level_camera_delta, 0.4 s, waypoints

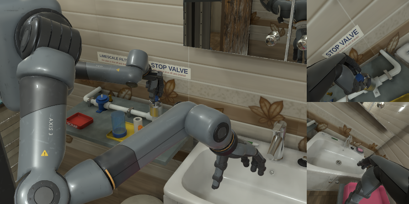R 172 603 715, 0 100 1, 82 0 57, 96, tips 17 -13 122, 29 106 123, 6 107 125, -18 107 121. L -22 690 1318, 0 100 1, -43 1 -90, 31, tips 16 -22 124, 26 -70 125, 6 -69 124, -13 -41 59. Base. Camera 819, -2 48 88, 100 5 0

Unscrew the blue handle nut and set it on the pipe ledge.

R500500500 L499501499499599501502t501501500i500498499m500498500r500501507 B500500500
